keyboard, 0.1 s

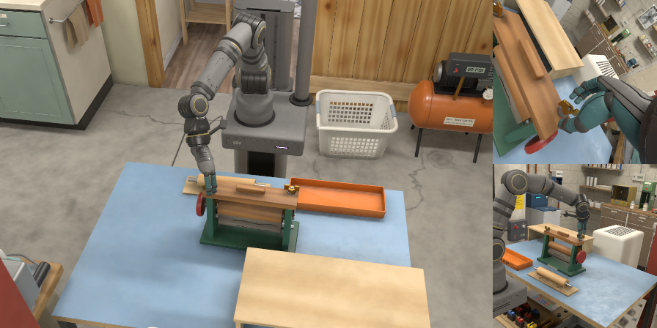R -103 951 940, 0 100 0, 23 0 -97, 41, tips 13 12 105, 20 65 106, 5 66 105. Base. Camera 2024, 0 68 73, 100 0 0

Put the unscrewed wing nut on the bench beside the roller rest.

> x2 thumb 1 3 0 index 0 -2 0 middle 0 -2 0
